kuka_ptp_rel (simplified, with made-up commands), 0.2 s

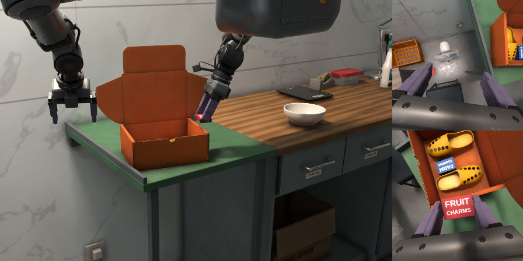R joints 70 49 -113 124 -34 -33 -94, 340 -111 144, 22 35 -91, 84 -54 0, 58. L joints 61 79 -89 119 -39 -17 -97, 433 316 205, 39 -27 -88, -57 -82 -1, 94. Torso joints 624. Base. Camera -669 971 587, 66 -68 -32, -72 -70 1

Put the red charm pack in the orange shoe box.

R: PTP_REL {A1 0.23, A2 -8.71, A3 2.62, A4 -5.08, A5 -4.09, A6 1.32, A7 3.90}
R: GRIP(49.8)
